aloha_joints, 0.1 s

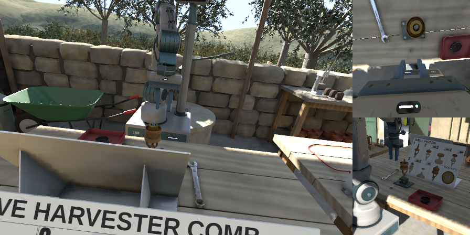R joints 17 -6 32 121 3 64 10, 382 96 209, 1 0 -100, 4 -100 0, 32. Torso joints 455. Base. Camera 1022 183 442, -92 -5 -39, -10 99 10
[0.305, -0.112, 0.554, 2.105, 0.059, 1.121, 0.178, 0.29, 0.455, 0.000, 0.000, 0.000]

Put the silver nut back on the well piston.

[0.287, -0.109, 0.568, 2.225, 0.068, 1.007, 0.199, 0.29, 0.455, 0.000, 0.000, 0.000]
